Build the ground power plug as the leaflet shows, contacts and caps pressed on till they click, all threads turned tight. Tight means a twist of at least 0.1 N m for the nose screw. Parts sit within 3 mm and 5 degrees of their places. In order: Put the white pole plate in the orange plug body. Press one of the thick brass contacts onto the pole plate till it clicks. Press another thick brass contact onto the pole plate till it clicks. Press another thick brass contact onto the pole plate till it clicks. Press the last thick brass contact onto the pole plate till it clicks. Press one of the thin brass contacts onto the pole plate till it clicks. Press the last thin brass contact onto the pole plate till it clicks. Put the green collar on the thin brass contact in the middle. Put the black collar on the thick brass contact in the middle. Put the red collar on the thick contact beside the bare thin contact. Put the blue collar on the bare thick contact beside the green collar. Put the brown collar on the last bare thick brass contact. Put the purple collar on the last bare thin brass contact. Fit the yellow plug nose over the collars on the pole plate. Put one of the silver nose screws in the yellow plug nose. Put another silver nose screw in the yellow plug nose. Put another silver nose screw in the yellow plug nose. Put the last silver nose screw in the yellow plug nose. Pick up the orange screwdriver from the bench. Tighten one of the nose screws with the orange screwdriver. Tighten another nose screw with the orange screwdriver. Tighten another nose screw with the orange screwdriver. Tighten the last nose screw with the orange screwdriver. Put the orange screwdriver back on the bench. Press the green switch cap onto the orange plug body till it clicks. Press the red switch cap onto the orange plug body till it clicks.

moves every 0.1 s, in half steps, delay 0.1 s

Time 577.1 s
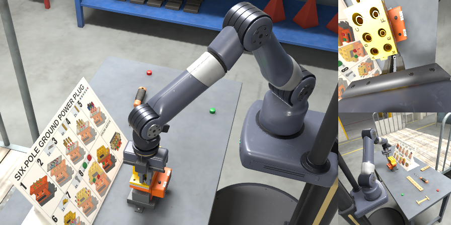C542 R495738430500600501596500474010e555634469

R505500506
R504500508
R503500510
R501502508
R498502506
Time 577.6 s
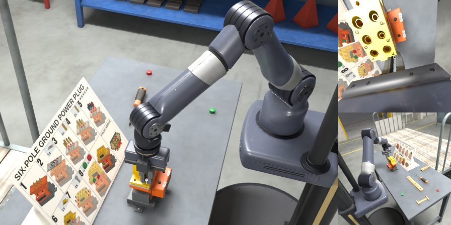C542 R496738431500600500596500474010e555633470

R496502505
R495502504
R499502502
R501502498
R503504500
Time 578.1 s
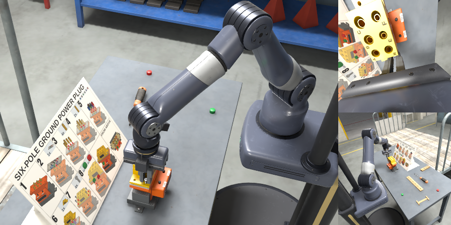C542 R495738431501600500596499474010e555633470

R503506500
R503508500
R502510501
hold
hold
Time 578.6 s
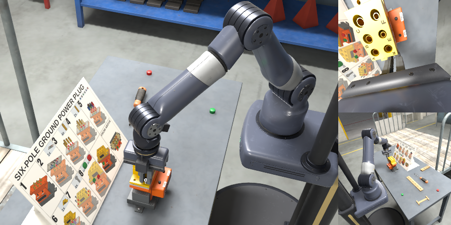C542 R495738431500600500596500474010e555634469

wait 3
R503506502
R503502502
R503496502
R503492502
R502492501
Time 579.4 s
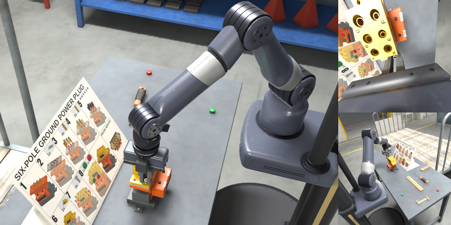C542 R495738431501600500596500474010e555634469

hold
R501498498
hold
hold
hold
hold
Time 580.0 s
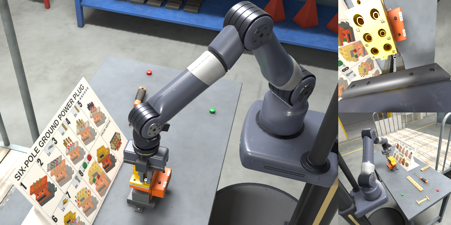C542 R495738430501600500596500474010e555633469

hold
hold
R502494501
R503488502
R502484504
R500486503
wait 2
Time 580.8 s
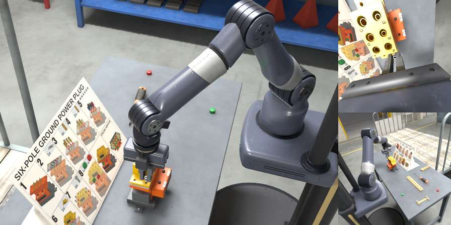C542 R495735430501600500596500474010e556632470

hold
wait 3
R503500502494500501500
R502502504490500503500
R502502504490500503500
R502502504493500502500
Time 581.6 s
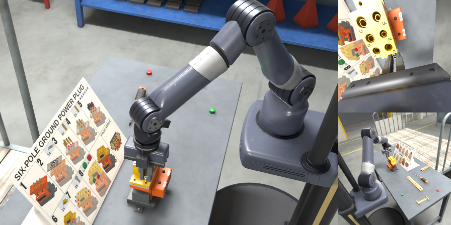C542 R495735431499600496596500474010e556632471

R502506504
R502508501
R502508501
R502508501
hold
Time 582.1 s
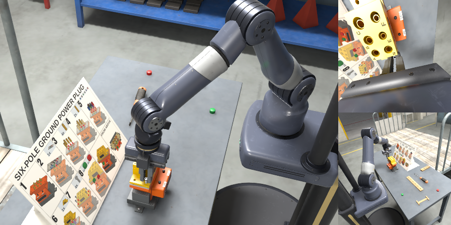C542 R495737431499600494596500474010e556631472

R500500500
R501498498
hold
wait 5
R502500501
R502502501
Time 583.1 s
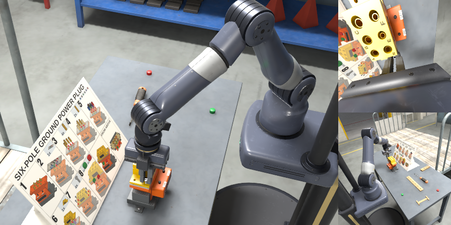C542 R495738430499600494596500474010e556632471

R502504501
R502504501
R502502501
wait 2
R500500503
R502500504
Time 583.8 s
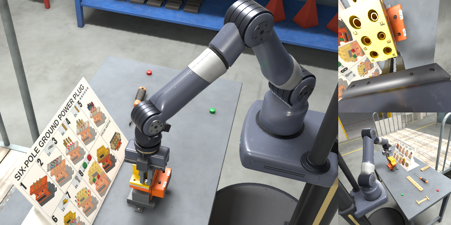C542 R495739430499600494596500474010e556632471

R502502504
R500502503
R500504503
hold
R503502502
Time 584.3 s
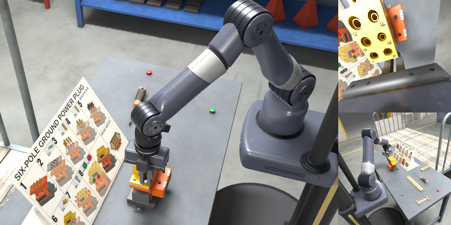C542 R495740431499600494596500474010e555633471

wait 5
R503502502500500500510
R503502502500500500508
R502500501
hold
hold
hold
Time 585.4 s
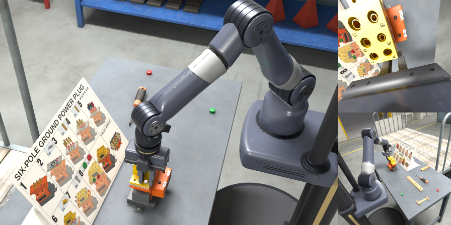C542 R495740431499600494596500474018e555633471

R502486501
R502468501
R502438507
R506418515500498500507
R514420538500490500500
R525440564501482498500
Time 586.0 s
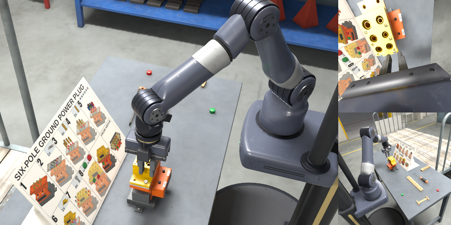C542 R496731431499600494596500474019e560628474

R531460586501476498500
R533476600500470500500
R533486607500468500500
R529492609503468500500
R520506607503466500500
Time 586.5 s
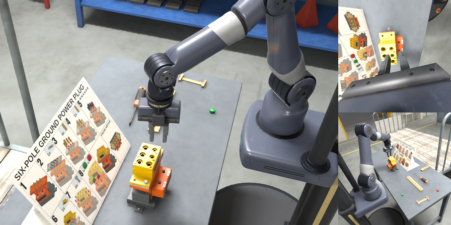C542 R504718455500600494600500498025e572618488

R511522608503464500500
R501532606503462500500
R490534600502462501500
R480534597502462501500
R473534592502462501500
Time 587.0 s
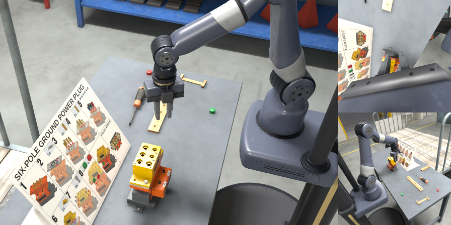C542 R506724483502600495595500531025e573617497

R462534587503462502500
R454534581503462502500
R445534574502462501500
R436534569502462501500
R425534564502462501500
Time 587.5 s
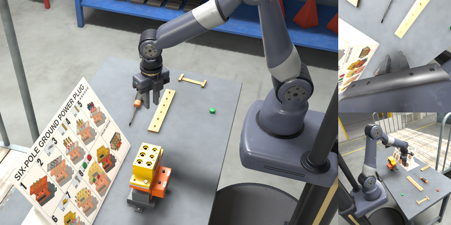C542 R495733506502600497578500563025e560623505

R418532559503464502500
R412532551503464502500
R406532545500464503500
R402534537500466503500
R402534531500470503500
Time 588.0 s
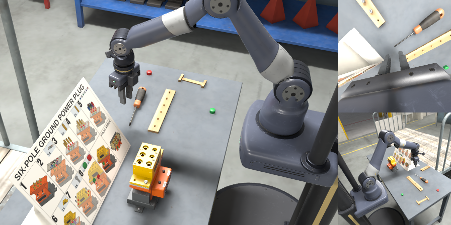C542 R472743522502600499552500586025e541638512

R404538525500472503500
R409542522500474503500
R424540515500478503500
R442536511500484503500
R468530506500492503500
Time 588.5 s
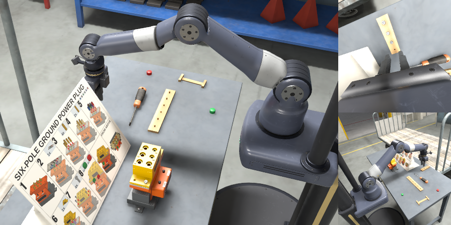C542 R446754529501600499528501596025e524664516

R489524502
R499512502
hold
hold
hold
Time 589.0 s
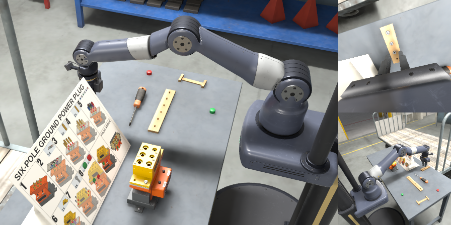C542 R442760530500600499524501597025e520672517

hold
hold
R501498498
hold
R503498500
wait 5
R503512500
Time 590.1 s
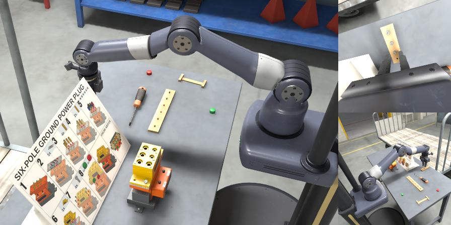C542 R442760530500600499524501597025e521672517

R503524500
R503528500
R502522501
R502512501
hold
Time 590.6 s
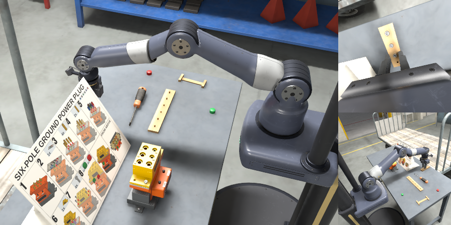C542 R442766529500600499524501597025e520675517

hold
R503498500500498500482
hold
hold
hold
hold
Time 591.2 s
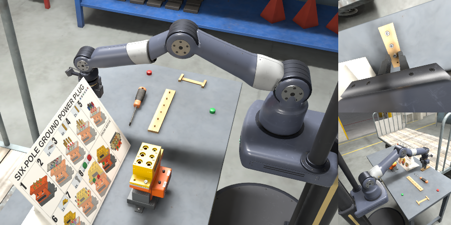C542 R442766529500600499524501597019e519675517

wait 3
R503498502500500500497
R503498502500500500497
R502498501500500500497
R502498501500500500497
R503500500500500500497
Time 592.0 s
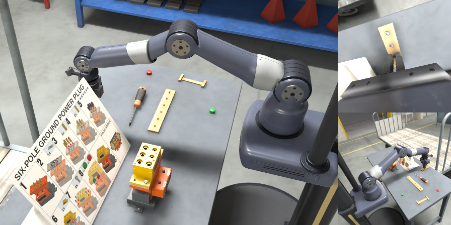C542 R442766530501600499524500597010e519675517

R503498500500500500497
R503498500500500500497
R502498501500500500497
R502498501500500500497
R502500501500500500497
R502494501500500500497
R502482501
R503464500502502501497
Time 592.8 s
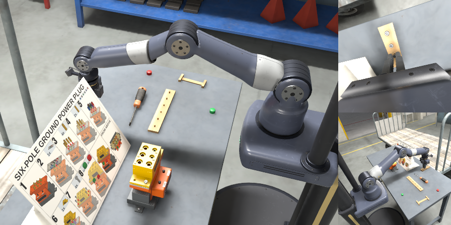C542 R442766530501600500524500597010e519675517

R504446498500502500497
R509426494500502500500
R517404490499506502497
R524392485500510500500
R525390484500512500497
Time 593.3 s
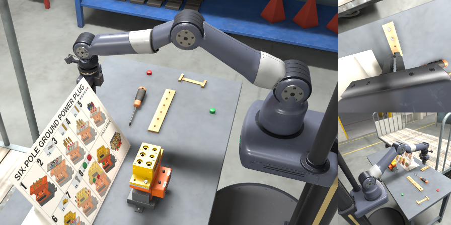C542 R443752529500600500525500597010e524664516

R528396479500512500500
R536396472498516499500
R546408462498524499500
R557430450500530500497
R564448438500534500497
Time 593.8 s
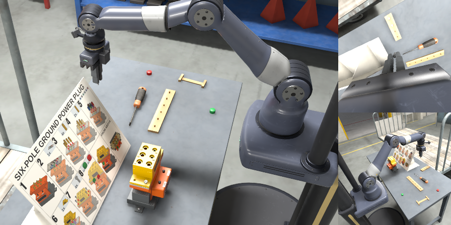C542 R452721521500600499541500591010e535645511

R565466434501538498500
R562482431500538497497
R558494429498538499500
R555498426500538500497
R551500426500538500497
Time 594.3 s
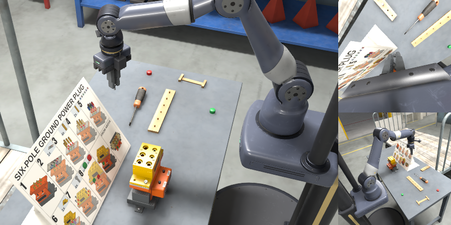C542 R468713502501600500570500572010e549630502

R546502422498538499500
R542502421498538499500
R538502419500538500500
R537504418500538500500
R531504416499538502500
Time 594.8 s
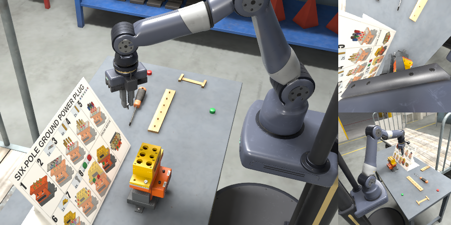C542 R480714480501600500591499542010e557625494

R526504415499538502500
R523504412498538499500
R520506407498538499500
R515508406500538500500
R511514406500538500500
